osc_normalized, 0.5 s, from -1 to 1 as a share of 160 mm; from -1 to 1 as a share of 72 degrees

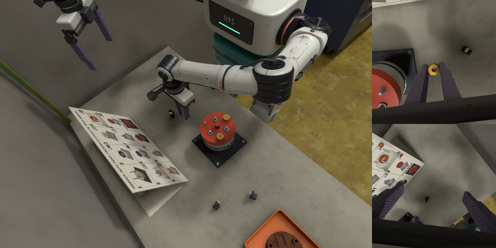R 541 -225 362, 0 0 -100, -82 -58 0, 128. L 438 32 115, 0 0 -100, 2 -100 0, 23. Base. Camera 654 481 866, -22 -47 -86, -74 65 -16

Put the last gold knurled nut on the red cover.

[0.000, 0.000, 0.000, 0.000, 0.000, 0.000, -1.00, -0.065, 0.303, 0.263, 0.000, -0.003, 0.670, 1.00, 0.000, 0.000, 0.000]
